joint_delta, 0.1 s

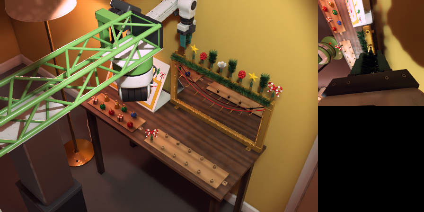R joints -46 83 71 46 -72 -99 92, 940 224 457, 0 0 -100, 100 0 0, 36. Torso joints 596. Base. Camera -389 -743 1545, 55 48 -69, 65 -76 0

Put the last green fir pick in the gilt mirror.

R501498500498501502501492 B500500500
